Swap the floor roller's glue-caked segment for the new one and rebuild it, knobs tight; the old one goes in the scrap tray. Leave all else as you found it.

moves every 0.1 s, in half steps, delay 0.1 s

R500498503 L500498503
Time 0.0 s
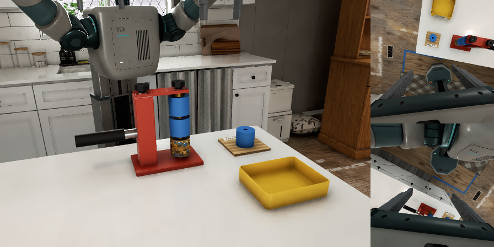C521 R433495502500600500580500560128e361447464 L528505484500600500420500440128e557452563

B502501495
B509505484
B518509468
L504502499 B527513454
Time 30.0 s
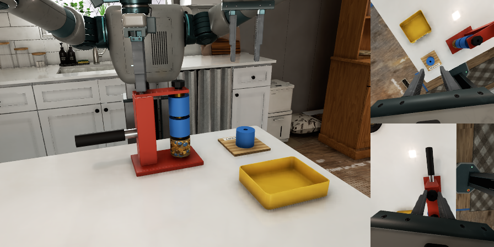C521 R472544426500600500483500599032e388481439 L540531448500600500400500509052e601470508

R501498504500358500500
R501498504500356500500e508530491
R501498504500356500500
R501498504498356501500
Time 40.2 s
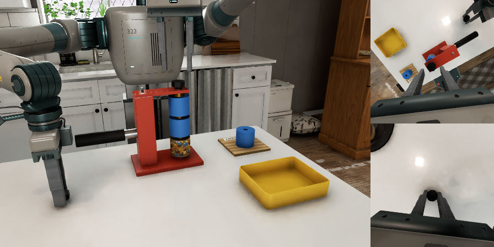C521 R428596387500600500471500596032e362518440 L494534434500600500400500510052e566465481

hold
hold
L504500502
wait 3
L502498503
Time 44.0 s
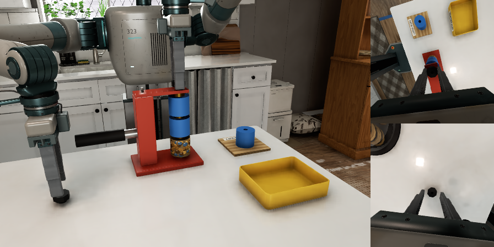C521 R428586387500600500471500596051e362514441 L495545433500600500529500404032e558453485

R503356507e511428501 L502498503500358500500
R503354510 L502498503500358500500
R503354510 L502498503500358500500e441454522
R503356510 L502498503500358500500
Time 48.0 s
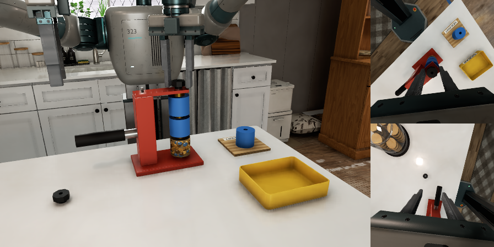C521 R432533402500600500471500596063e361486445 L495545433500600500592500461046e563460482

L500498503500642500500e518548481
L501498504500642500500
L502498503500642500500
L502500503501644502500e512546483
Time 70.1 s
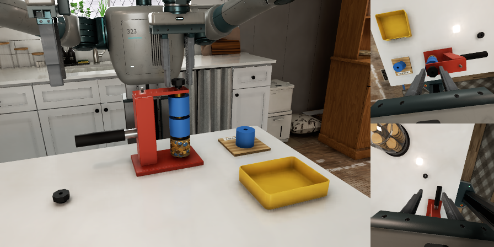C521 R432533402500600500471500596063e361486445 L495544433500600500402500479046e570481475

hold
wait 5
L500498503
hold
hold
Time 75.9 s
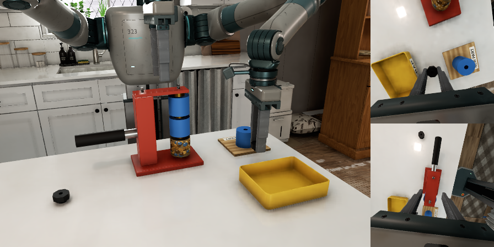C521 R484538431500600500471500596063e400481438 L547589425500600500489500599033e593488489

L498536501
L497518502
L497506502
hold
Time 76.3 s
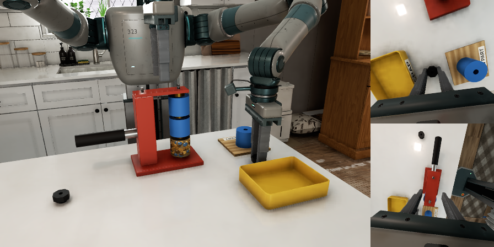C521 R484538431500600500471500596063e400481438 L548596425500600500487500599033e593493488

hold
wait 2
R496498501
R494498499
hold
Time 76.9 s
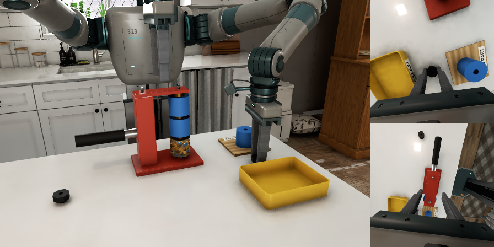C521 R484538431500600500471500596063e400481438 L548596425500600500487500599033e593493488

hold
hold
R497514500
R495528497
R495540497
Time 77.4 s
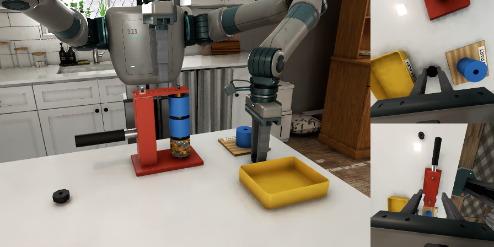C521 R483538431500600500471500596063e400481438 L548596425500600500487500599033e593493488

R495540497
R496536498
R497528500
R498518501
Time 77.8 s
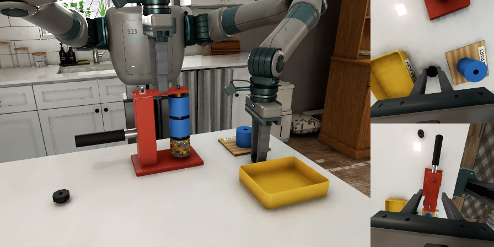C521 R483545430500600500471500596063e399485437 L548596425500600500487500599033e593493488

hold
hold
hold
R498498501500500500460
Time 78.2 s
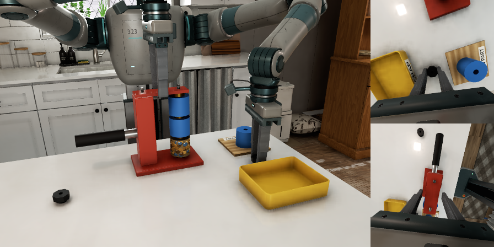C521 R483547430500600500471500596063e399487436 L548596425500600500487500599033e593493488

R498498501500500500460
R498498501500500500460
R498498501500500500490
R498498501500500500490
R498498501500500500490
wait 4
R498476501 L497500502500500500519
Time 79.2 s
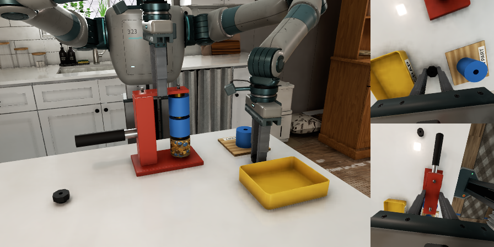C521 R483547430500600500471500596044e399487436 L548596425500600500487500599033e593493488

R498454501 L497498502
R499430498 L497496502
R494422492e502462512
R481438464e492472509
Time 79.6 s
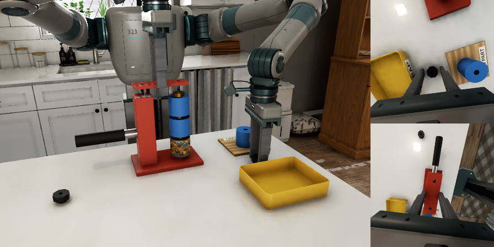C521 R483541429499600501471499596044e399484437 L548597424500600500487500599052e593493488

R468464434
R455490403
R450508386 L497494500
R448518380 L497476500
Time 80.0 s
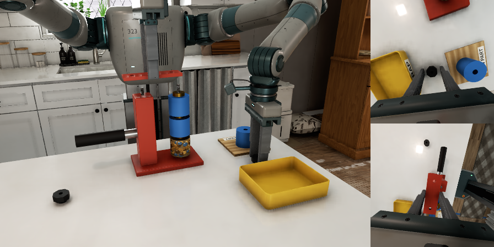C521 R478535418500600501470499596044e397481438 L548596425500600500487500599052e593493488

R448528383e491530492 L495452504500500500529
R451548393497500500500e494538489 L485434510497500510500
R458570408e497548487 L469430519496500521500
R470596434e494562487 L456450525495500532500
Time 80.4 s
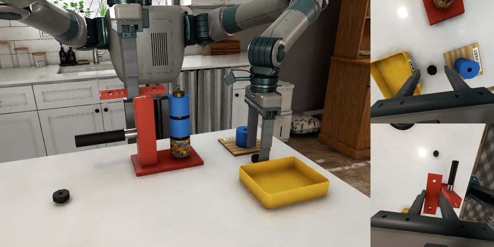C521 R469541398500600501471499596044e395486436 L546589425497600499487500599081e594490490

R482614458e494570487 L444474529496500539500
R491628479e493574488 L441492532495500542500
R495632494e496574488 L438498531495500545500
R496632501e500572490 L438498531493500546500
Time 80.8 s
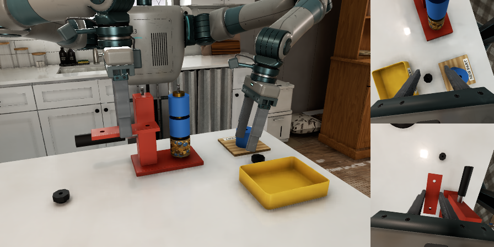C521 R466561391500600500471500596044e393497434 L538584430475597497487500599081e601492497

R498630504e504574492 L438500531494500543500
R498626504e503572495 L440498530494500543500
R500618503 L443496528494500541500
R497596502 L453496525495500535500
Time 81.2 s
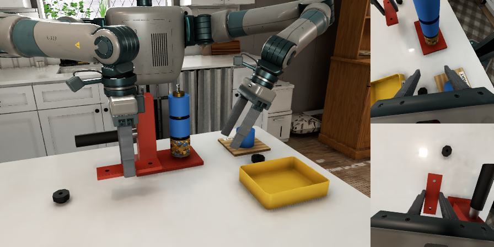C521 R466583391500600500471500596044e392509433 L528585435452587494487500599081e609501504

R498570504 L465496520496500527500
R497544502 L477496513498500517500
R498528504 L488498507
R498516501
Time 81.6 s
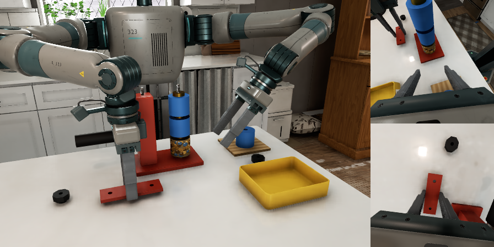C521 R466596391500600500471500596044e392517433 L522584438439579492487500599081e612508509

hold
hold
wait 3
L496498501
hold
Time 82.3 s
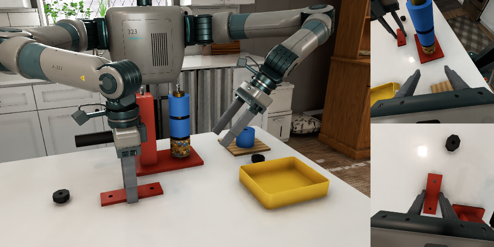C521 R466597391500600500471500596044e393518433 L522584438439579492487500599081e613508509

hold
hold
R497498502500500500510
R497496502500500500522
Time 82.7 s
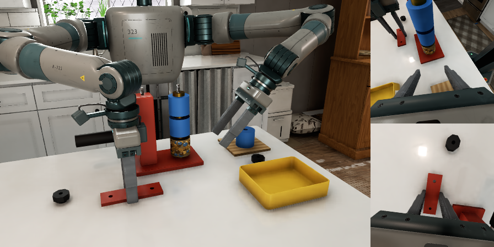C521 R466597390500600500471500596044e393518433 L522584438439579492487500599081e612508509

hold
R498492501
R500472503
R500444503
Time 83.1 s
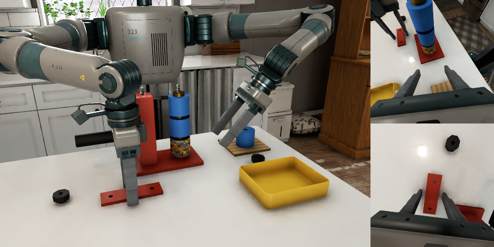C521 R466597391500600500471500596066e393518433 L522584437439579492487500599081e612508509

R501410504e501448502
R501384507
R502368509
R503362513
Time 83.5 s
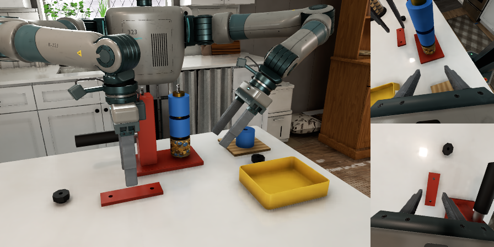C521 R467582391500600500471500596066e392511433 L522584438439579492487500599081e612509509

R504362515
R507362515e513428510
R507362515e522424511
R509364521500500500514e523426513
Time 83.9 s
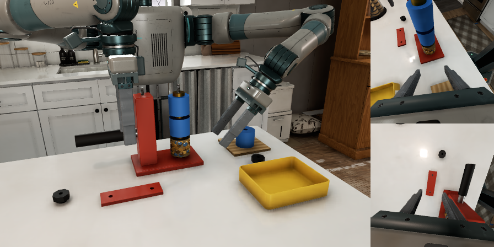C521 R468559393500600500471500596066e393499434 L522584437439579492487500599081e612509509

R520376538e524434514
R533392561
R549426584
R561462602
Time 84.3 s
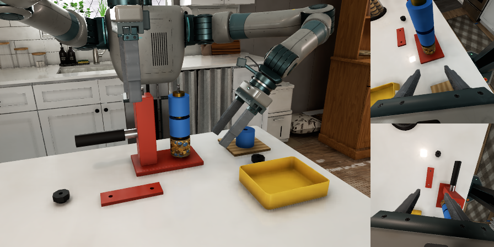C521 R472539399500600500471500596080e396487436 L522584438439579492487500599081e612508509

R567490613
R571502618e544488503
R570508616e548488505
R567508613e553488506
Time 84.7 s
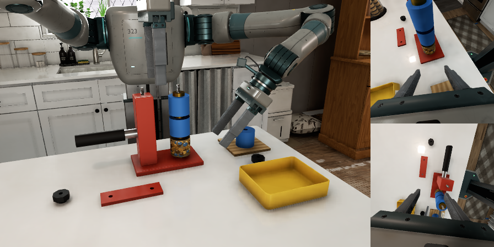C521 R484536418500600499471501596080e401483437 L522584437439579492487500599081e612508509

R555508594
R540506573
R522502544
hold
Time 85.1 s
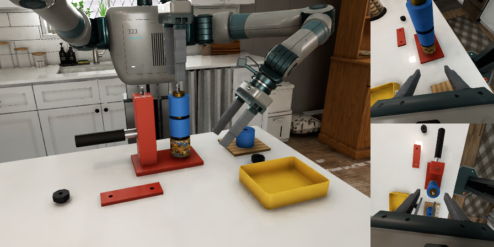C521 R494538432499600499471500596080e409480438 L522584438439579492487500599081e612508509

hold
hold
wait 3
R497520500
R496546498
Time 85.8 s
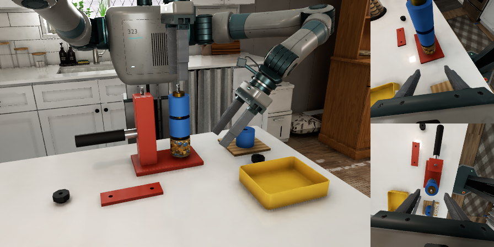C521 R495538434500600500471500596080e410480438 L522584438439579492487500599081e612508509

R496574498
R494590499
R497598500e499554486
R497600502
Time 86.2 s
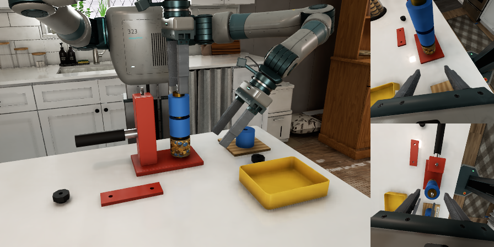C521 R495548433500600500471500596080e410487436 L522584438439579492487500599081e612508509

R497594502
R497584502
R497568502
R497548502
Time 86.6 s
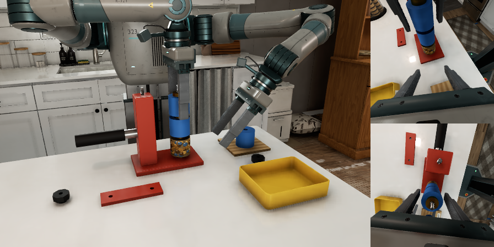C521 R494565433499600500471500596080e409496434 L522584438439579492487500599081e612508509

R497528502
hold
hold
hold
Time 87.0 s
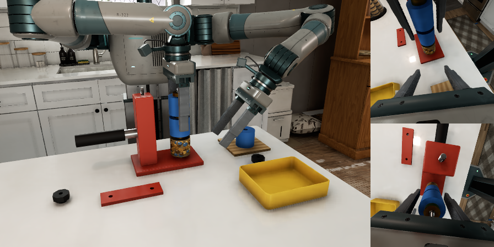C521 R494571433500600500471500596080e409500433 L522584438439579492487500599081e612508509

R498498501500500500460
R498498501500500500460
R498498501500500500460
R498498501500500500490
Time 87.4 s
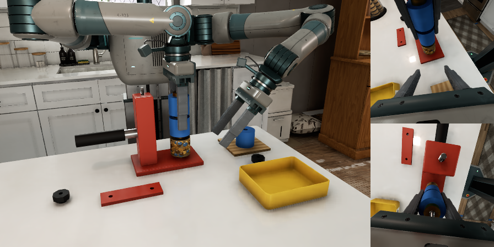C521 R494571433500600500471500596055e410500434 L522584438439579492487500599081e612508509

R498498501500500500490
R498498501499500498490
hold
hold
hold
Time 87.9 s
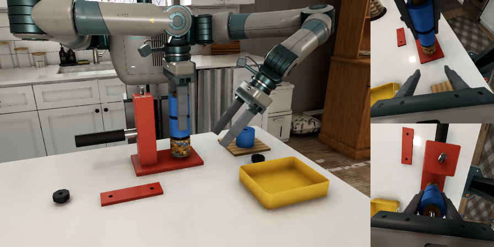C521 R494571433500600500471500596056e409500433 L522584438439579492487500599081e612508509

R497498502500500500500
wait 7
R497474502
R497450502
R497422502e499452508
R497408502
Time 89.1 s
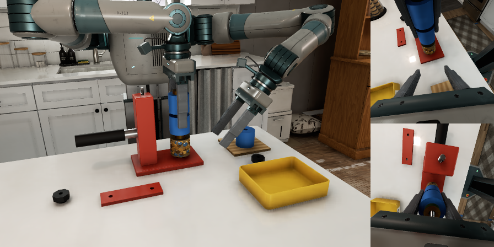C521 R494569433500600500471500596056e409498434 L522584437439579493487500599081e612508509

R497398502
R498398504
R497398502
R497400502
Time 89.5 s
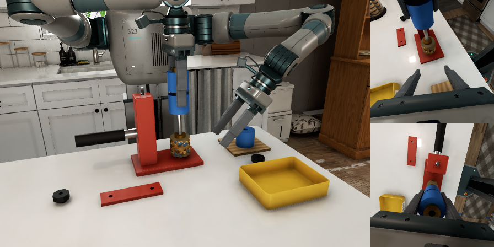C521 R494553433500600500471500596056e409489436 L522584438439579492487500599081e612508509

R497400502
R496402501e507450518 L493498501
R486406496e498452517 L472502497
R469414487e483458514 L445506492
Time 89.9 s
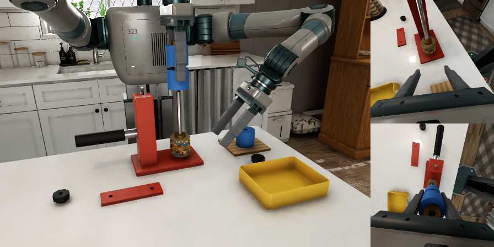C521 R494537433500600500471500596056e410480438 L522584437439579492487500599081e612508508

R435438470e451478506 L409512486
R404464454e423496500 L385516481
R384486444e405512496 L377516481
R376494441e399518499 L385514484
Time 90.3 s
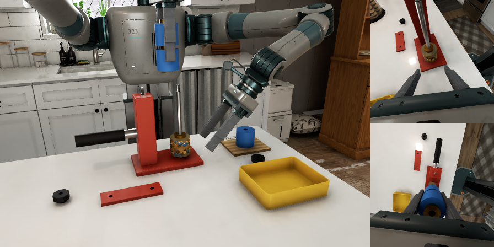C521 R486526429500600500470500596056e403475440 L510586435439579493487500599081e606508500

R377496442e402520502 L413508490
R384498444e411520504 L438502496
R404498454e425518506 L466498499
R427498466e448514506
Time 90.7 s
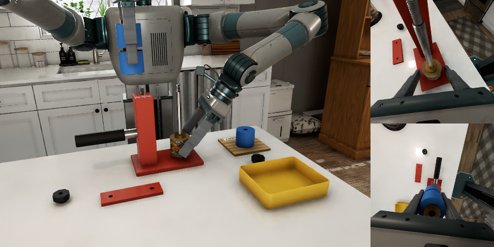C521 R465526419500600500470500596056e385478440 L494589433439579493487499599081e597506489

R457496481
hold
hold
L500498503500500500460
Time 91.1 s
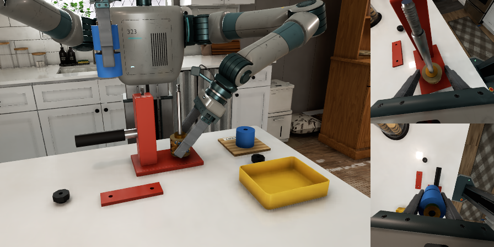C521 R456526414500600500471500596056e378480442 L491588433439579493487500599081e596506488

R500496503 L500498503500500500460
L500498503500500500460
L500498503500500500490
L500498503500500500490
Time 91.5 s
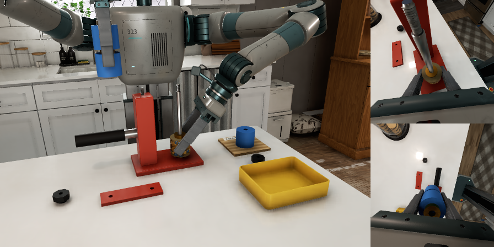C521 R456526414500600500471500596056e378479442 L492588433439579493487500599054e596506488

L500498503500500500490
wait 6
R502496503
L501498504
hold
hold
L501474504
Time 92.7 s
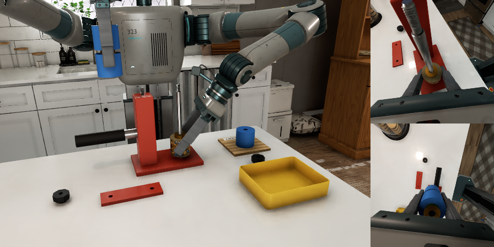C521 R456526414500600500471500596056e378480442 L492588433439579493487500599054e596506488

L501450504
L500418503
L500398503
L502384503
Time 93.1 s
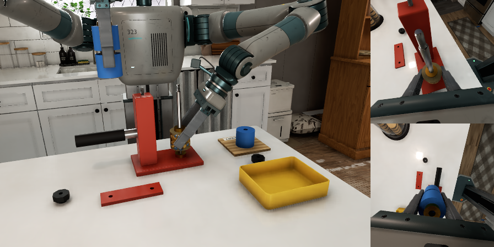C521 R456526414500600500471500596056e378480442 L492582433439579493487499599054e596503489

L502384503498500501500
L502388503
L502390503
L502392503
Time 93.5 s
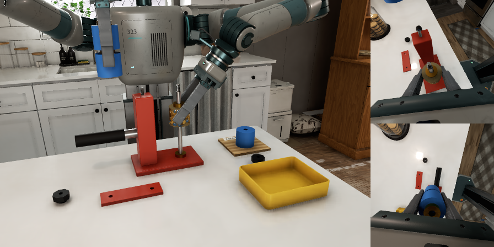C521 R456526414500600500471500596056e378479442 L492564433439579493487500599054e597494491

L502392503
L502392503
L502392503
L502392503
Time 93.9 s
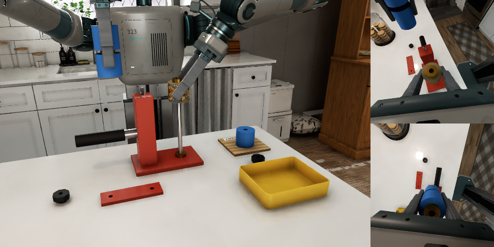C521 R456526414500600500471500596056e378479442 L492548433439579493487500599054e597487494

L507394499
L528408488
L553432473e502488509
R500496503 L581472454e509510505
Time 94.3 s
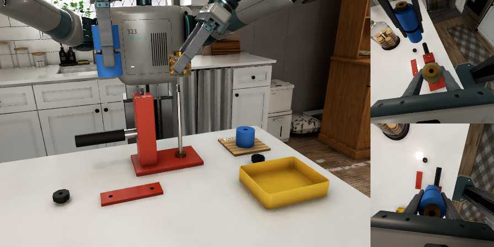C521 R456526414500600500470500596056e378479442 L494531432439579492487500599054e596480496

L599500439
L613518433
L616524430
L616528433
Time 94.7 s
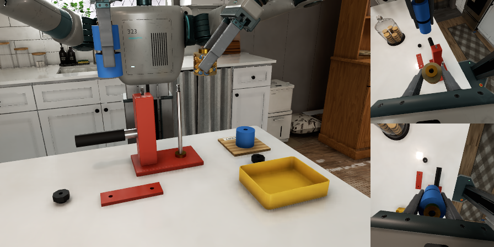C521 R456526414500600500471500596056e378479441 L511531421438579493488499599054e598483498

L614532435
L610546435
L602564439
L592584445
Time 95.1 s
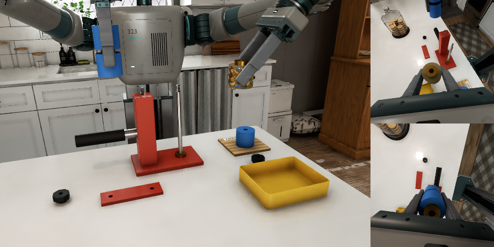C521 R456526414500600500471500596056e378479442 L530537409438578493488499599054e599490495

L579598452
L567612462
L555620469
L547624473
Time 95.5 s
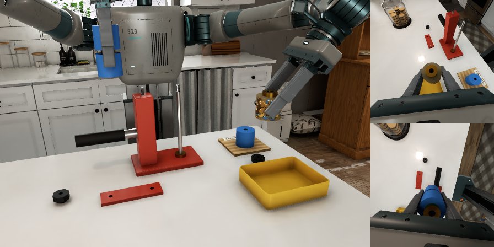C521 R456526414500600500471500596056e378479442 L543554401438578493488499599054e598500491

L544620475
L535600480
L527574486
L515542493
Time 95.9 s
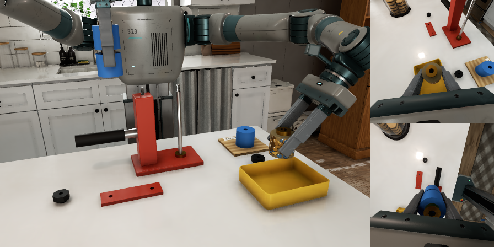C521 R456526414500600500471500596056e378479442 L550574396438578493488499599054e595511487

hold
hold
hold
hold
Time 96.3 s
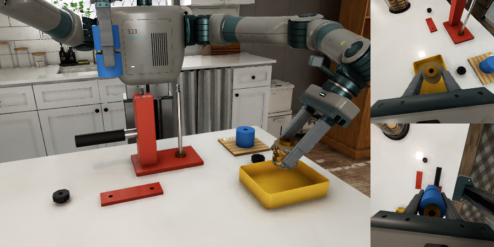C521 R456526414500600500471500596056e378479442 L552578395439579492487500599054e594515486

hold
L496512498
L495532497
L493552498
L496560498
